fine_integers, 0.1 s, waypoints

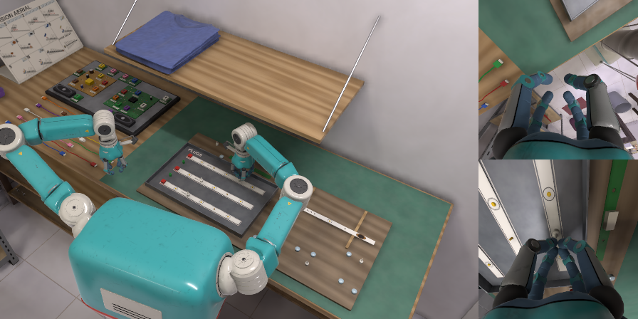R 536 -89 873, 0 0 -100, 41 -91 0, 6, tips 0 -11 124, 9 0 124, 0 8 123, -8 0 123. L 336 334 945, -1 0 -100, 0 -100 0, 29, tips 0 21 123, 21 0 123, 0 -21 123, -21 0 123. Base. Camera -541 -446 2116, 66 23 -71, 35 -94 3
53640,-8920,87345,-30701,-6585,-11,570,0,-1084,12381,864,0,12365,0,825,12286,-812,0,12320,33555,33440,94504,31415,-8,-98,2871,0,2136,12331,2077,0,12288,0,-2076,12290,-2077,0,12288,0,0,0

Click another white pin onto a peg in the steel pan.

53324,-20623,88110,-30671,-6715,-36,1374,0,-1384,12281,1464,0,12365,0,1325,12286,-1412,0,12321,33544,33408,94516,31415,-5,28,2847,0,2075,12322,2077,0,12342,0,-2076,12344,-2078,0,12342,-117,0,-1
